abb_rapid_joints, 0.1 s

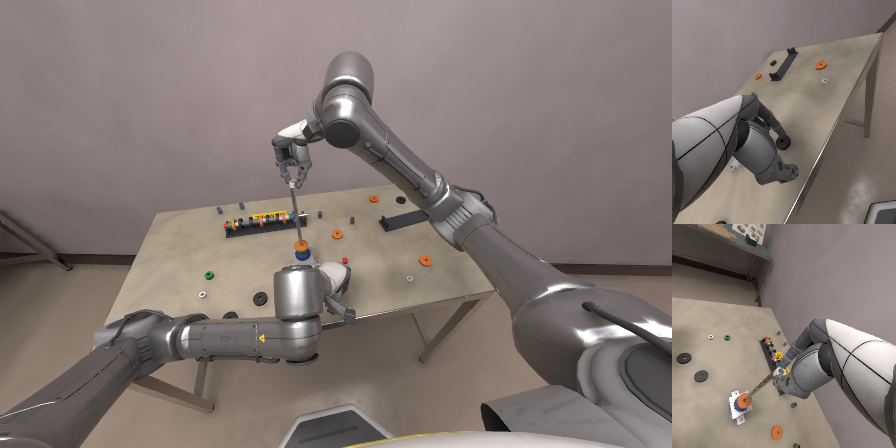R joints 59 28 -30 120 59 -97 34, 589 -4 1087, -4 9 -100, 70 72 4, 3, tips 16 37 134, 17 64 136, 7 48 68, -11 46 60. L joints 42 22 -76 133 14 -93 69, 408 -78 849, -5 -7 -100, -84 54 0, 32, tips 13 -18 134, 16 -84 136, 7 -47 80, -11 -43 72. Torso joints 703. Base. Camera 135 -15 1403, 68 -13 -72, -19 -98 0
T_ROB_R: MoveAbsJ [58.9,27.8,-29.9,120.5,59.4,-97.4,33.9], vmax, fine, tool0;
T_ROB_R: g_MoveTo 2.7;
T_ROB_R: Set_thumb [16.4,37.5,133.6];
T_ROB_R: Set_index [17.4,64.4,135.8];
T_ROB_R: Set_middle [7.1,48.3,68.0];
T_ROB_R: Set_ring [-10.9,46.3,60.3];
T_ROB_L: MoveAbsJ [41.6,22.3,-75.6,133.1,13.8,-92.7,69.1], vmax, fine, tool0;
T_ROB_L: g_MoveTo 31.7;
T_ROB_L: Set_thumb [13.2,-17.6,134.1];
T_ROB_L: Set_index [16.3,-84.1,135.6];
T_ROB_L: Set_middle [6.7,-47.0,80.0];
T_ROB_L: Set_ring [-11.2,-43.4,71.5];
Set_torso [702.9];
Set_base [0.0,0.0,0.0];

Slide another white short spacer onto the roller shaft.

T_ROB_R: MoveAbsJ [58.3,27.5,-30.4,121.2,58.5,-96.9,34.3], vmax, fine, tool0;
T_ROB_R: g_MoveTo 0.0;
T_ROB_R: Set_thumb [18.4,53.3,128.8];
T_ROB_R: Set_index [19.9,47.4,129.8];
T_ROB_R: Set_middle [7.1,48.3,67.9];
T_ROB_R: Set_ring [-10.9,46.0,60.4];
T_ROB_L: g_MoveTo 31.9;
T_ROB_L: Set_thumb [13.3,-17.4,134.1];
T_ROB_L: Set_index [16.3,-84.2,135.6];
T_ROB_L: Set_middle [6.7,-47.0,80.1];
T_ROB_L: Set_ring [-11.1,-43.4,71.6];
Set_base [0.1,0.2,0.0];
